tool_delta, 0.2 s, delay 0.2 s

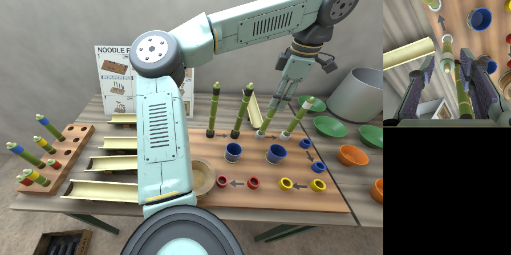R 275 308 396, 0 100 0, -38 0 -93, 41. Base. Head -8 48. Camera 518, 0 74 67, 100 0 0

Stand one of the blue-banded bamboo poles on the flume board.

R499503456 B500500500
